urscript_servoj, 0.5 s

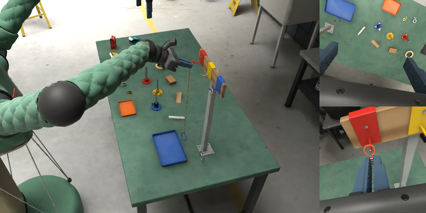R joints -35 135 39 113 54 -52 -89, 873 -316 497, 87 -15 -47, -17 -99 0, 5. L joints 133 11 -105 72 -48 98 -122, 765 -94 668, 0 0 -100, 0 100 0, 110. Torso joints 675. Camera 338 -1239 1274, 29 66 -69, 92 -40 -1
servoj([-0.6112, 2.3593, 0.6820, 1.9726, 0.9376, -0.9100, -1.5474]) # right
rq_move(243) # right
servoj([2.3283, 0.1942, -1.8409, 1.2576, -0.8447, 1.7115, -2.1282]) # left
rq_move(0) # left
set_torso([0.675])

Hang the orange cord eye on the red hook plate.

servoj([-0.6816, 2.3390, 0.6936, 1.9958, 0.6635, -0.9473, -1.3786]) # right
rq_move(255) # right
